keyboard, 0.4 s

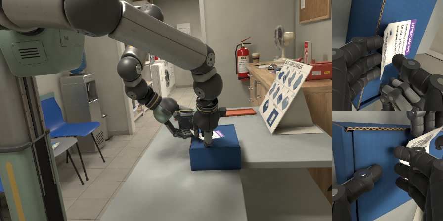R 94 298 862, -1 81 59, -4 -59 81, 13, tips 0 -15 144, 23 16 146, 0 16 146, -23 17 147. L 55 286 938, 71 69 9, 69 -72 9, 11, tips 0 14 143, 23 -14 146, 0 -15 146, -23 -15 146. Base. Camera 393, -2 22 97, 99 10 0

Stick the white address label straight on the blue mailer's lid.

R> z18 L> d6 f2 s1 e1 j1 z2 thumb 0 4 1 index 0 -2 0 middle 0 -1 1 ring 0 -1 1
